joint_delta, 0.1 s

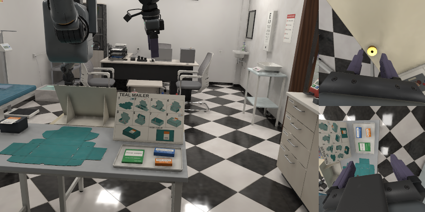R joints 5 126 14 124 -66 42 140, 374 -358 581, 12 19 -97, 2 -98 -19, 94. L joints -16 73 -120 53 46 10 -30, -167 710 54, 0 0 -100, 61 -79 0, 44. Torso joints 622. Base. Camera 264 -1461 681, 12 95 -28, 99 -12 4

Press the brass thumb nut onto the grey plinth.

R499500500500500500500500 L495468511455482508516501 B500500500
